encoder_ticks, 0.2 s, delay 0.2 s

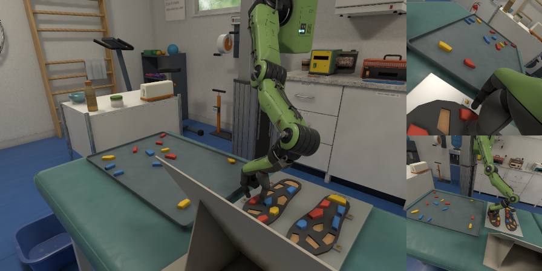R joints 38 28 32 -103 142, 421 -487 37, 2 0 -100, -97 -26 -2, 12, tips 15 27 124, 15 65 125, 7 44 72, -10 41 65. Torso joints 712. Base. Camera 863 -900 452, -81 46 -36, 50 87 -2
2476,2362,2412,881,3659,12,15,27,124,15,65,125,7,44,72,-10,41,65,712,0,0,2048

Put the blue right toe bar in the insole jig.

2469,2389,2467,820,3631,12,15,27,124,15,65,125,7,44,74,-10,41,66,712,0,0,2048
